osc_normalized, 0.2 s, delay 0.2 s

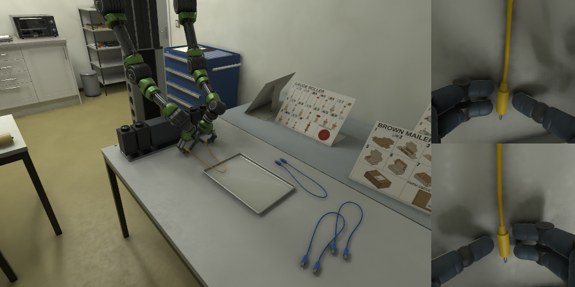R 558 -72 722, -6 -6 -100, 11 -99 5, 19, tips 0 -18 129, 12 18 131, -12 18 130. L 539 63 721, -4 7 -100, -40 -92 -5, 18, tips 0 18 129, 12 -17 131, -12 -17 131. Base. Camera 1581 -669 1479, -68 52 -51, 60 80 3

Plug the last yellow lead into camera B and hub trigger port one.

[0.001, 0.003, -0.008, 0.000, 0.000, 0.000, 0.93, 0.000, 0.019, -0.001, 0.000, -0.019, 0.000, 0.000, -0.020, 0.000, 0.001, -0.002, -0.007, 0.000, 0.000, 0.000, 0.94, 0.000, -0.011, 0.001, 0.000, 0.019, 0.000, 0.000, 0.019, 0.000, 0.000, 0.000, 0.000]
